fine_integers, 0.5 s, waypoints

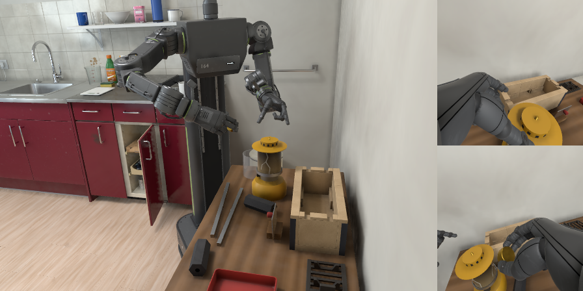R 619 -148 281, -34 71 -62, 90 43 0, 20, tips 13 25 104, 20 57 105, 5 58 105, -9 36 47, -18 35 43. L 549 37 246, 56 -47 -68, -65 -76 -1, 60, tips 13 10 103, 13 -89 104, 5 -36 65, -8 -33 59, -18 -32 53. Base. Camera 1563 -506 624, -88 30 -37, 34 94 -5
61901,-14795,28129,-12328,-19480,-6035,2010,1273,2452,10405,2014,5671,10497,521,5773,10507,-861,3632,4706,-1820,3513,4291,54855,3725,24608,24867,-9244,10928,5998,1290,1021,10335,1310,-8876,10395,505,-3598,6513,-812,-3336,5878,-1818,-3180,5317,0,0,0

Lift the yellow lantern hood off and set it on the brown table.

61902,-14799,28142,-12327,-19480,-6037,506,1441,3956,9906,1908,4821,10248,527,4965,10211,-872,3658,4690,-1787,3515,4296,57679,1065,20904,24868,-9246,10931,4995,1293,433,10463,1315,-8063,10538,509,-3624,6210,-819,-3345,5520,-1805,-3267,5057,-1,24,-1
